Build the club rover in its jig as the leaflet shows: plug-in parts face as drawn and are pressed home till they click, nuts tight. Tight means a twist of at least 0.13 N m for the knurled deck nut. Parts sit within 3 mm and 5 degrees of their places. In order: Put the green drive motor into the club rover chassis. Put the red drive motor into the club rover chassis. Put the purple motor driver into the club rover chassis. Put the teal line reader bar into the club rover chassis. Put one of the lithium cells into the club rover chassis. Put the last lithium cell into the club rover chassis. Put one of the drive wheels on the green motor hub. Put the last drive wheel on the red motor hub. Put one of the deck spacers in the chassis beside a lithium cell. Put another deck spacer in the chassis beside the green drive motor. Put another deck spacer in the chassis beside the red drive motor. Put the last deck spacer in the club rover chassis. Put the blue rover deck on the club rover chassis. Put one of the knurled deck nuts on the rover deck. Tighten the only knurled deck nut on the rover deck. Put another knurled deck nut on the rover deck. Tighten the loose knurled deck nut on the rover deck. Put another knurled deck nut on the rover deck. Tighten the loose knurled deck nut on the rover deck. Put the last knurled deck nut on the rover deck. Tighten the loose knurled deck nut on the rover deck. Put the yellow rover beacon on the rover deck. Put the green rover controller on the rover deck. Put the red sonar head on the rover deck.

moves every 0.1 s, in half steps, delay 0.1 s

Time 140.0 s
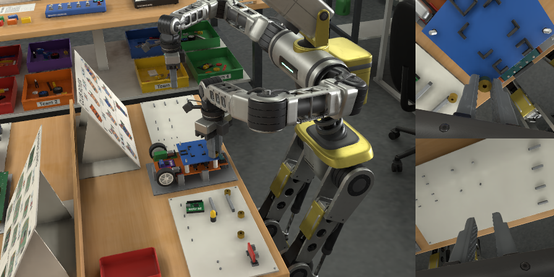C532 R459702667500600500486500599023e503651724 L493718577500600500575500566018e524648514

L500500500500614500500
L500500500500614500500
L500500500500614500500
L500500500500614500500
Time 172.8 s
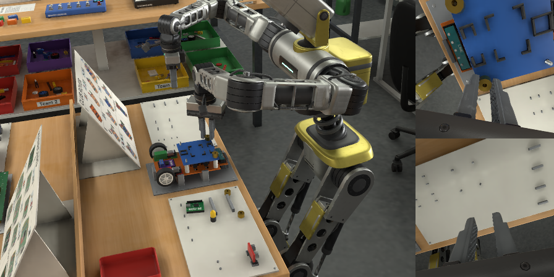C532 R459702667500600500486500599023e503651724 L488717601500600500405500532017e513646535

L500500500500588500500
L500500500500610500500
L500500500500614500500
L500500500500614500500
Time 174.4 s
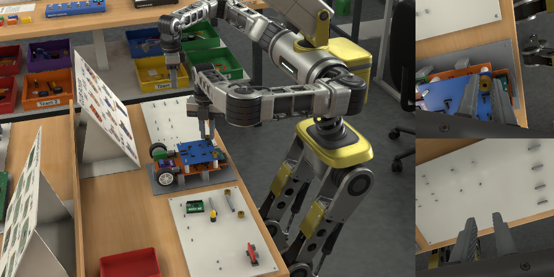C532 R459702667500600500486500599023e503651724 L488717601500600500595500468017e512654534

L500500500500614500500
L500500500500614500500
L500500500500614500500
L498500500500614500500
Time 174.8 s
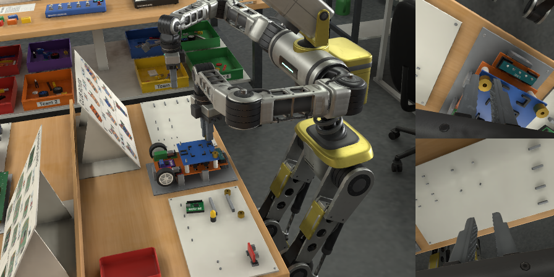C532 R459702667500600500486500599023e503651724 L488717601500600500540500408017e512656533

L498500500500614500500
L500500500500614500500
L500500500500614500500
L500500500500614500500
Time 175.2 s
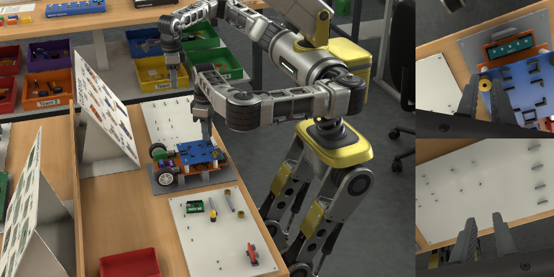C532 R459702667500600500486500599023e503651724 L487717601500600500459500409017e512658533

L500500500500606500500
L500500500500568500500
hold
L500500500500504500500
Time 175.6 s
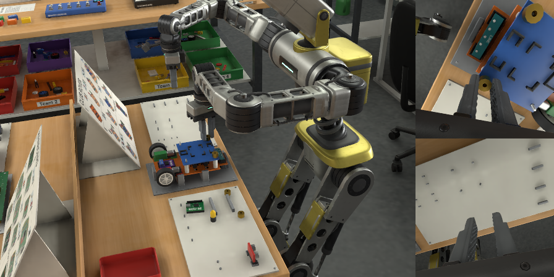C532 R459702667500600500486500599023e503651724 L487717601500600500415500448017e512659533

hold
L500500500500500500510
L500500500500500500508
L500500500500492500500
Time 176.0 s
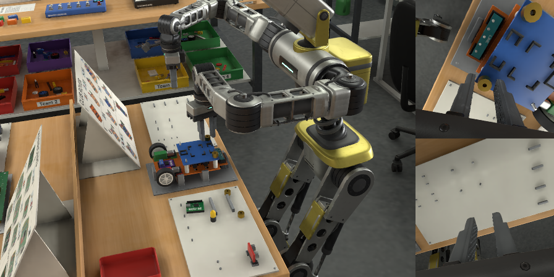C532 R459702667500600500486500599023e503651724 L487717601500600500414500450027e512659533

L500500500500454500500
L500500500500412500500e500492502
L500500500500390500500
L500500500500386500500
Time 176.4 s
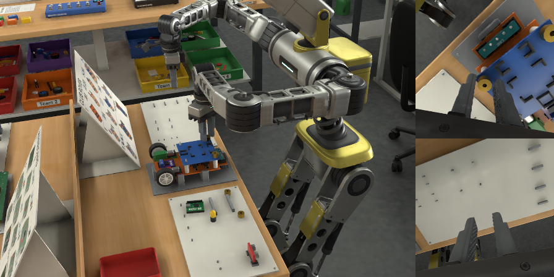C532 R459702667500600500486500599023e503651724 L487717601500600500443500418025e512658533

L500500500500386500500
L500500500500386500500
L500500500500386500500
L500500500502386500500e502486499
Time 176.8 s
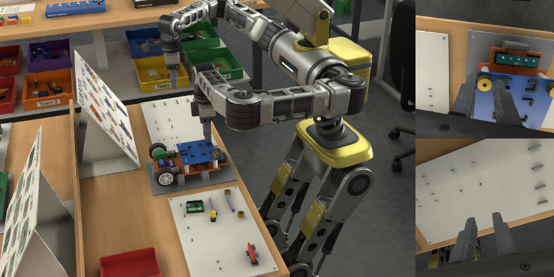C532 R459702667500600500486500599023e503650724 L487717601500600499522499403025e512657533

L500500500502386500500
L500498500500386500500
L502498500500386500500
L502500500500386500500
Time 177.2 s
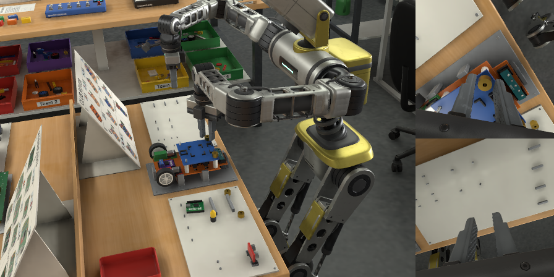C532 R459702667500600500486500599023e503651724 L487717601500600500582500443025e512655533

L500500500500386500500
L498500500500386500500
L500500500500386500500
L500500500500386500500
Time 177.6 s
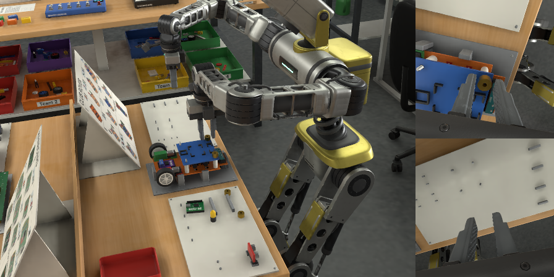C532 R459702667500600500486500599023e503651724 L487717601500600500595500532025e512654534

L500500500500386500500
L500500500500386500500
L500500500500386500500
L500500500500386500500
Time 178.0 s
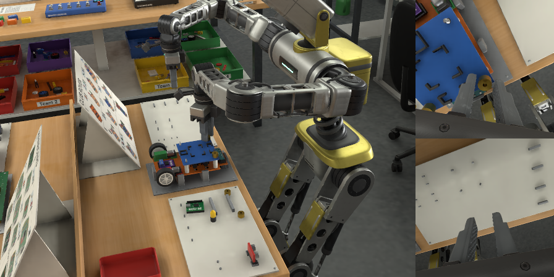C532 R459702667500600500486500599023e503651724 L487717601500600500549500587025e512652534

L500500500500386500500
L500500500500386500500
L500500500500386500500e501482506
L500500500500386500500
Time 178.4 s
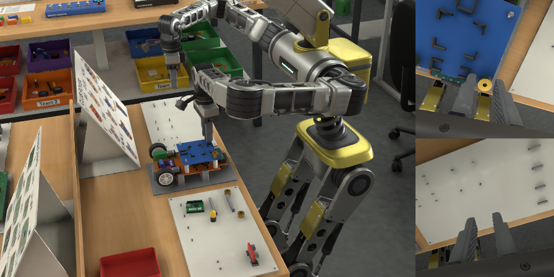C532 R459702667500600500486500599023e503651724 L487717601500600500458500591025e513650534

L500500500500388500500
L500500500500394500500
L500498500500432500500
hold
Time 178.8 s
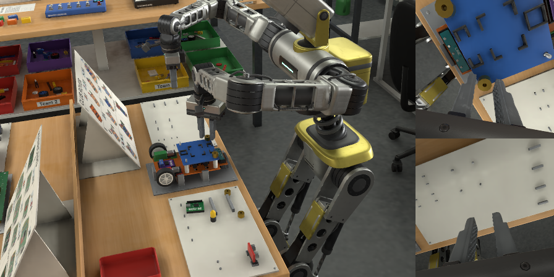C532 R459702667500600500486500599023e503651724 L487717601500600500406500535025e513647535

L500500500500496500500
L500500500500500500487
hold
hold
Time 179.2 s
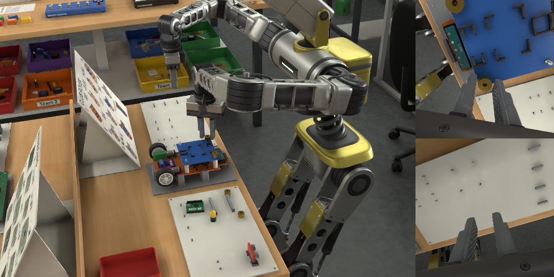C532 R459702667500600500486500599023e503651724 L487717601500600500405500531017e513646535

hold
L500500500500508500500
L500500500500546500500
L500500500500588500500
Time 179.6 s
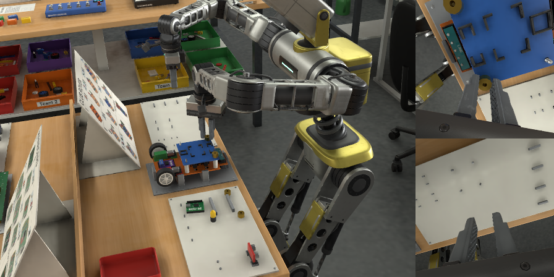C532 R459702667500600500486500599023e503651724 L487717601500600500407500537017e513646535

L500500500500610500500
L500500500500614500500
L500500500500614500500
L500500500500614500500
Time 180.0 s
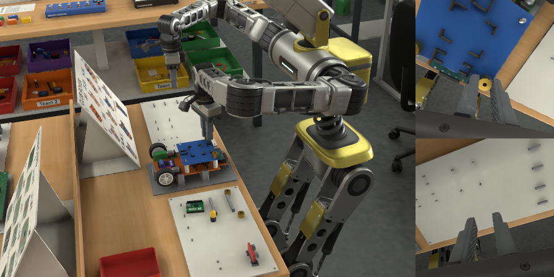C532 R459702667500600500486500599023e503651724 L487717601500600500461500592017e513649534

L500500500500614500500
L500500500500614500500
L500500500500614500500
L500500500500614500500
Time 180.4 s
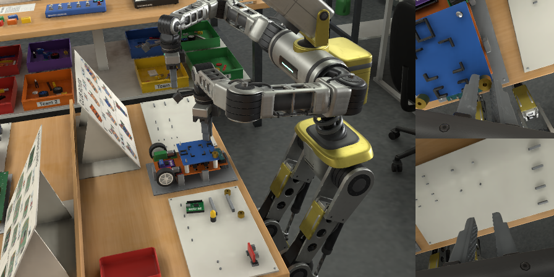C532 R459702667500600500486500599023e503651724 L487717601500600500542500591017e512652534

L500500500500614500500
L500500500500614500500e500502498
L500500500500614500500
L500500500500614500500
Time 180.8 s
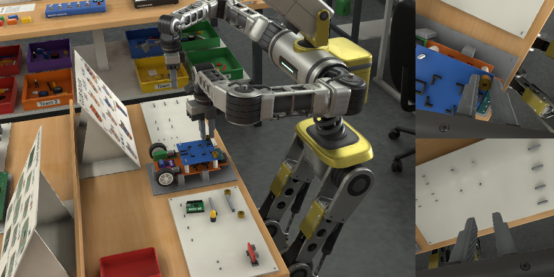C532 R459702667500600500486500599023e503651724 L487717601500600500595500530017e512654534

L500500500500614500500
L500500500500614500500
L500500500500614500500
L500500500500614500500
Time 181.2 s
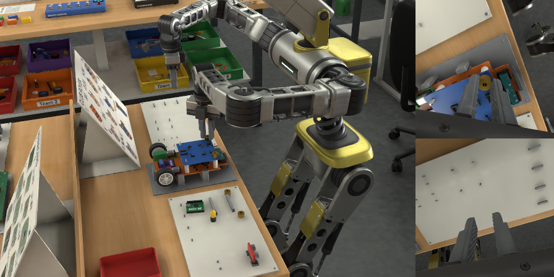C532 R459702667500600500486500599023e503651724 L487717601500600500586500449017e512655533

L500500500500614498500
L500500500500614498500
L500500500500614500500
L500500500500614500500
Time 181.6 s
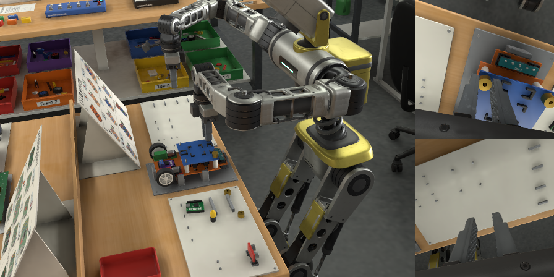C532 R459702667500600500486500599023e503651724 L487717601500600500520500402017e512657533

L500500500500614500500
L500500500500614500500
L500500500500614500500
L500500500500606500500
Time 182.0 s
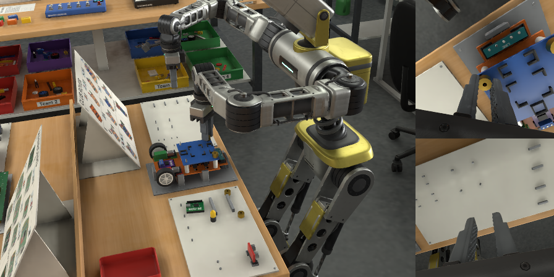C532 R459702667500600500486500599023e503651724 L487717601500600500441500419017e512658533

L500500500500568500500
L500500500500526500500
hold
hold
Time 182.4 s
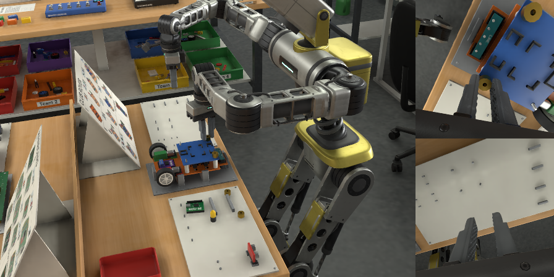C532 R459702667500600500486500599023e503651724 L487717601500600500414500450017e512659533

L500500500500500500510
L500500500500500500508
hold
hold
L500500500500492500500
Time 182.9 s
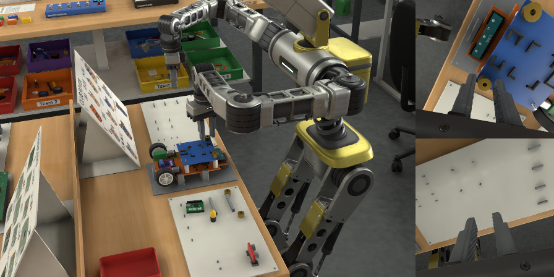C532 R459702667500600500486500599023e503651724 L487717601500600500414500450025e512659533

L500500500500456500500e500492502
L500500500500418500500
L500500500500398500500
L500500500500394500500
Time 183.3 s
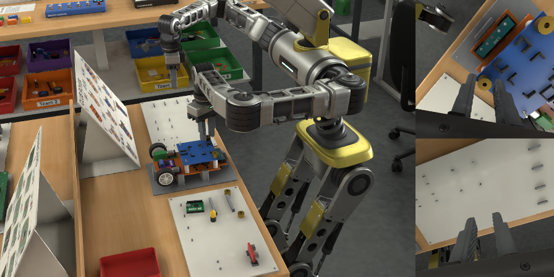C532 R459702667500600500486500599023e503650724 L487717601500600500433500426025e512658533

L500500500500392500500
L500500500500392500500
L500500500500394500500
L500500500500394500500
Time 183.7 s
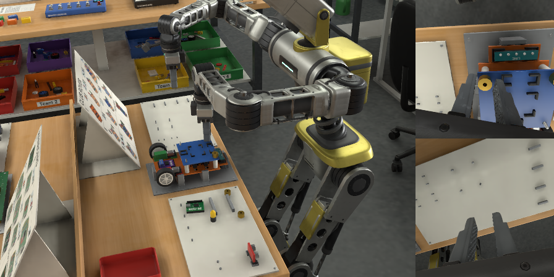C532 R459702667500600500486500599023e503650724 L487717601500600500505500400025e512657533

L502500500500392500500e502486499
L502500500500392500500
L500500500500394500500
L500500500500394500500
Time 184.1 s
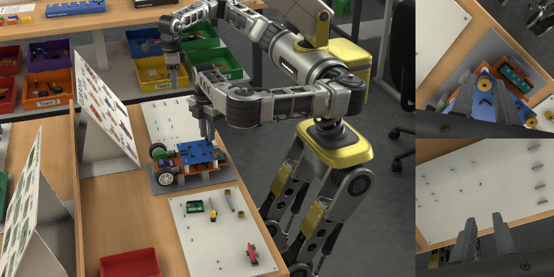C532 R459702667500600500486500599023e503651724 L488717601500600500574500433025e512655533

L500500500500392500500
L500500500500392500500
L500500500500394500500
L500500500500394500500
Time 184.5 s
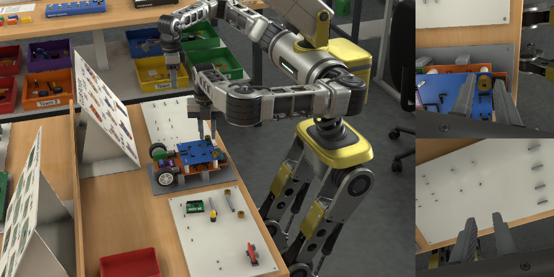C532 R459702667500600500486500599023e503651724 L488717601500600500600500505025e512654534

L500500500500394500500
L500500500500392500500
L500500500500392500500
L500500500500394500500
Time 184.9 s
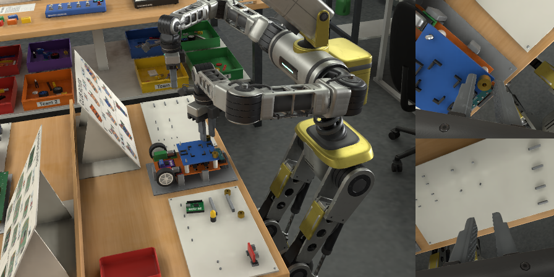C532 R459702667500600500486500599023e503651724 L487717601500600500567500574025e512653534

L500498500500394500500
L500498500500394502500
L500500500500392500500
L500500500500400500500e501484504
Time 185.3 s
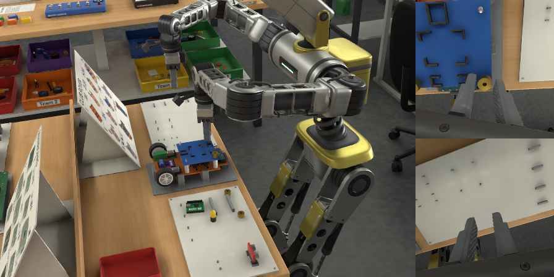C532 R459702667500600500486500599023e503651724 L487717601500600500495500600025e513651534

L500500500500436500500
hold
hold
L498500500500500500487
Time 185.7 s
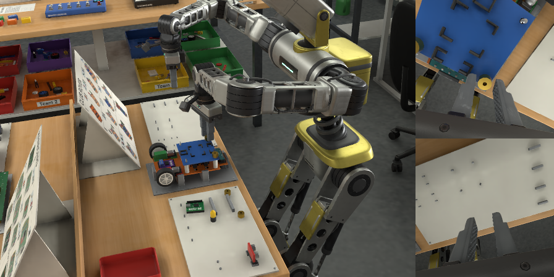C532 R459702667500600500486500599023e503651724 L488717601500600500449500586025e513649534

hold
hold
L500500500
L500500500500508500500
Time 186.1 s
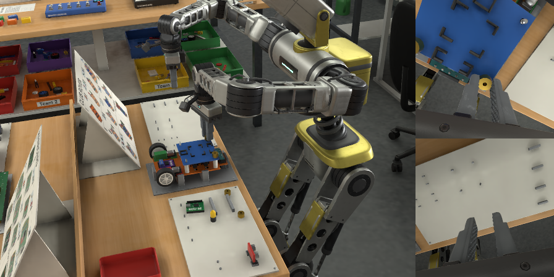C532 R459702667500600500486500599023e503651724 L487717601500600500449500586017e513649534

L500500500500542500500
L500500500500580500500
L500500500500598500500
L500500500500602500500
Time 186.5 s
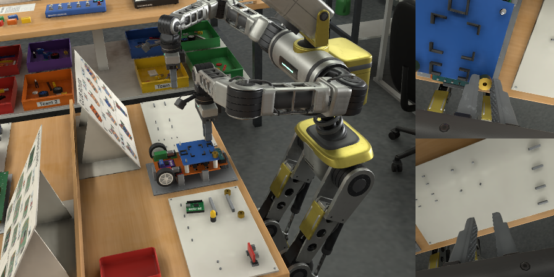C532 R459702667500600500486500599023e503651724 L488717601500600500477500597017e513650534

L500500500500602500500
L500500500500604500500
L500500500500604500500
L500500500500602500500
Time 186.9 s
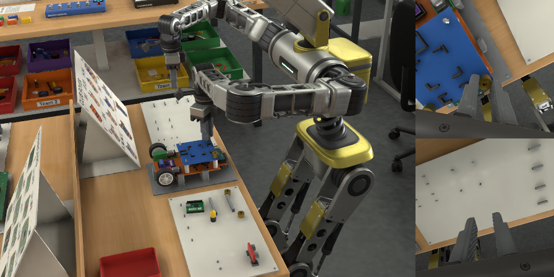C532 R459702667500600500486500599023e503651724 L487717601500600500558500582017e512653534

L500500500500602500500
L500500500500602500500
L500500500500604500500
L500500502500604500500
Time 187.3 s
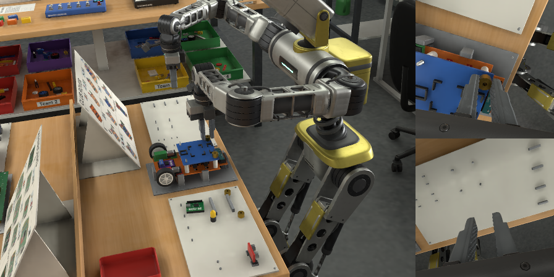C532 R459702667500600500486500599023e503651724 L487717601500600500598500521017e512654533

L500500500500602500500e500500500
L502500500500602500500
L502500500500604500500
L500500502500604500500
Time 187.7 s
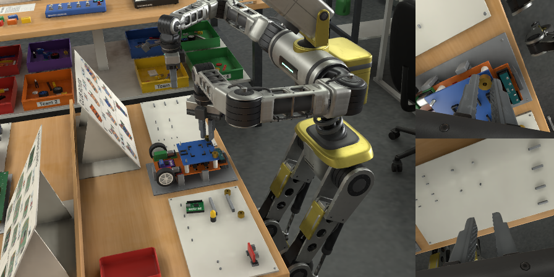C532 R459702667500600500486500599023e503651724 L487717601500600500590500457017e512655533

L500500500500604500500
L500500500500604500500
L500500500500604500500
L500500500500596500500
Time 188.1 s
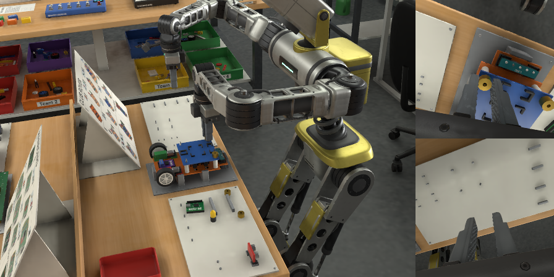C532 R459702667500600500486500599023e503651724 L487717601500600500526500404018e512657533

L500500500500562500500
hold
hold
L500500500500502500500
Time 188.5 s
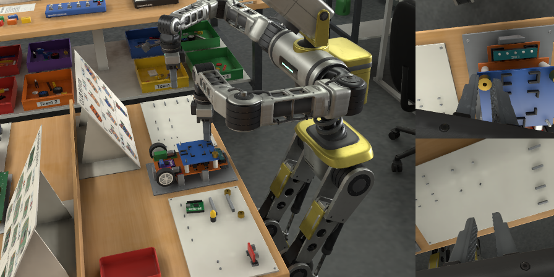C532 R459702667500600500486500599023e503651724 L487717601500600500491500400018e512657533

hold
hold
L500500500500500500511
hold
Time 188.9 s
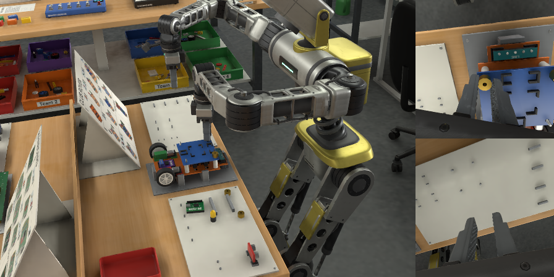C532 R459702667500600500486500599023e503651724 L487717601500600500490500401018e512658533

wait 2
L500498500
L500484498500498500500
L503470488500490500500
L511468460500464500500
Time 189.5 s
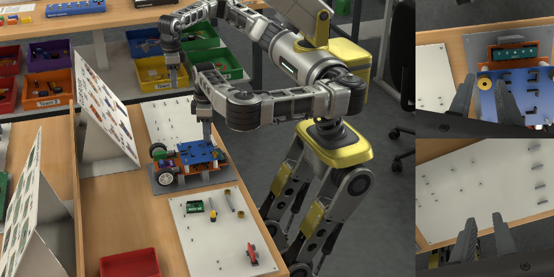C532 R459702667500600500486500599023e503651724 L487716601500600500490500400029e512657533

L520474431500438500500
L528486414500424498500
L529498410500420498500e551488421
L527506410500420500500
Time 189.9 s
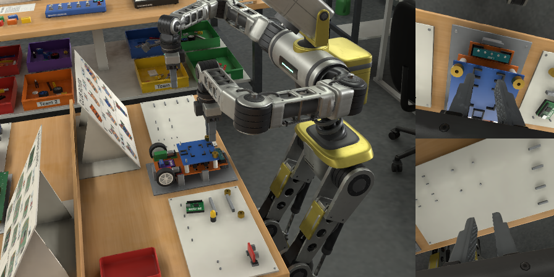C532 R459702667500600500486500599023e503651724 L490711591499600500522500402029e518654521

L527508412500420500500
L527510410498420500500
L527512410499420498506
L527512412500422498500
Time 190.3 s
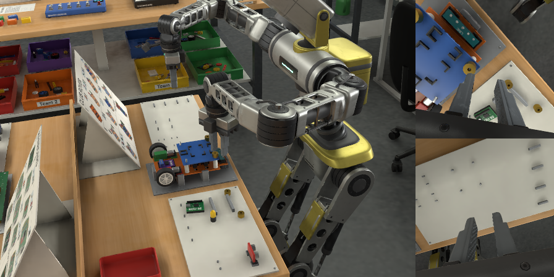C532 R459702667500600500486500599023e503651724 L497712569499600500578500437029e531653505

L528516414500422500500
L528518416498424500500
L525520418498426500500e575508460
L525526419500428500500e576508466
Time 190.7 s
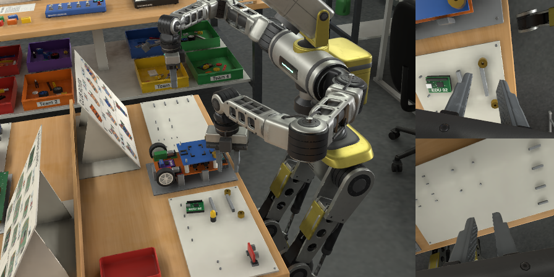C532 R459702667500600500486500599023e503651724 L502715553500600500598500483035e547656494

L524532423500432500500
L523540427500436500500
L519548437500442500500
L512548458500462500500
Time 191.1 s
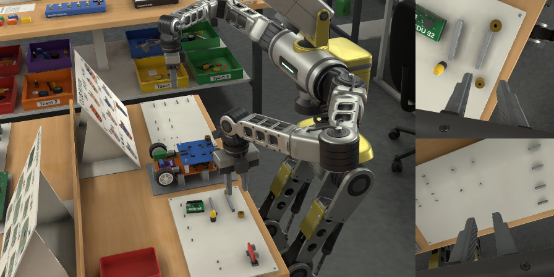C532 R459702667500600500486500599023e503651724 L508722534500600500592500539035e563659487

L507540479498482500500
L502524492498494500500
hold
hold
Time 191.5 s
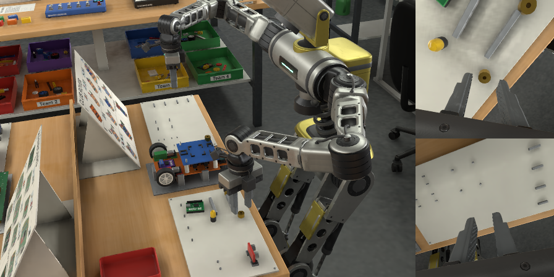C532 R459702667500600500486500599023e503651724 L509730528500600500583500556035e567662486

hold
L500510502
L500520502
L500524502
L500520500
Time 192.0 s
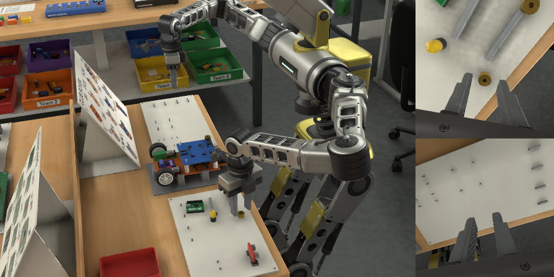C532 R459702667500600500486500599023e503651724 L509732528500600500583500556035e566663486

L500512500
hold
hold
L500500500500500500465
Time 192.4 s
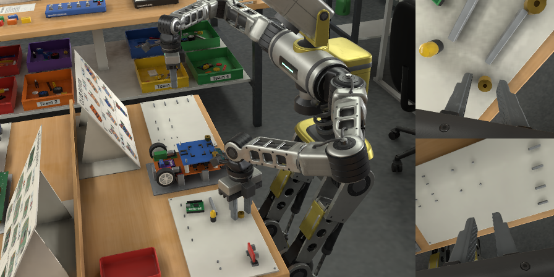C532 R459702667500600500486500599023e503651724 L509735528500600500583500556035e566664486

hold
hold
hold
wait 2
L500484502500498500500
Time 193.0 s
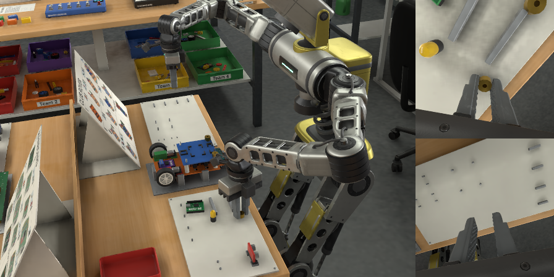C532 R459702667500600500486500599023e503651724 L509735528500600500583500556018e566664486

L497466505500492500500
L484456517500466500500
Re500500500 L472454531500440500500e461478509
L466460539500426500500
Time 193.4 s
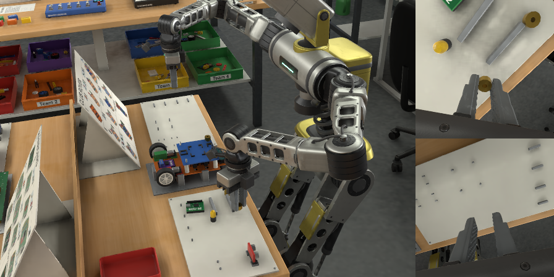C532 R459702667500600500486500599023e503651724 L508729529500600500576500565018e565662487

L463468543500424500500
L463476543502422500500
L464480541502422500500
L464482541500422500500e449488523
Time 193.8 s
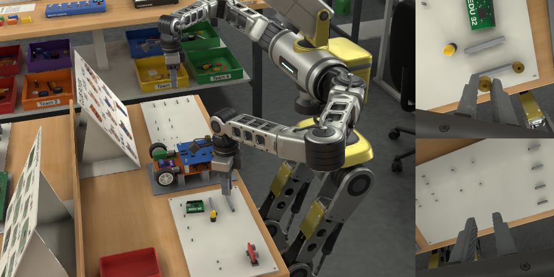C532 R459702667500600500486500599023e503651724 L501722538500600500531500595018e554659490

L464482541500422500500e451484526
L463484543500420500500e450484530
L466484541500420500500
L464484541500422500500
